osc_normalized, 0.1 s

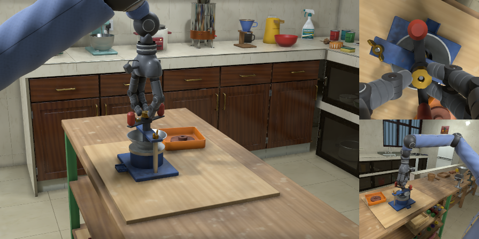R 713 -49 204, 1 1 -100, -30 95 0, 19, tips 0 -21 176, 15 20 177, -15 21 178. Base. Camera 207 -1338 616, 41 86 -30, 90 -43 2

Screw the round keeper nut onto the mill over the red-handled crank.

[-0.007, 0.005, 0.001, 0.000, 0.001, -0.266, 0.95, 0.000, 0.000, 0.000, 0.000, 0.000, 0.000, 0.000, 0.000, 0.000, 0.000, 0.000, 0.000]
